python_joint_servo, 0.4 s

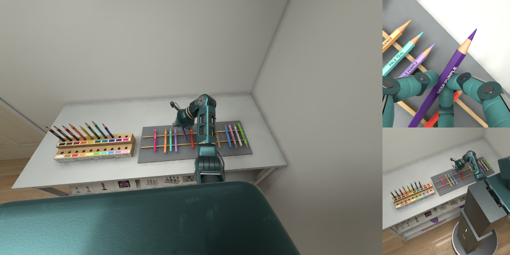R joints -84 44 68 49 -103 75, 36 583 97, -15 38 -91, 96 27 -4, 8, tips 0 -19 152, 7 4 153, -8 5 152. Torso joints 569. Base. Head 85 52. Camera 36 75 717, 5 61 -79, 100 -9 0
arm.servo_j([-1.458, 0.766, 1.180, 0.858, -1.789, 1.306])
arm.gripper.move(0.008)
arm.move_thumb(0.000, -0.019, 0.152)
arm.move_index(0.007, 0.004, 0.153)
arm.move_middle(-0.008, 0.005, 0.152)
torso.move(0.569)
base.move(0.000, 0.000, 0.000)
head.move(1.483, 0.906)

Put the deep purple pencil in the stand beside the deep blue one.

arm.servo_j([-1.584, 0.536, 1.422, 1.136, -1.494, 0.926])
arm.gripper.move(0.000)
arm.move_thumb(0.000, -0.015, 0.150)
arm.move_index(0.004, 0.002, 0.151)
arm.move_middle(-0.007, 0.003, 0.152)
head.move(1.481, 0.907)
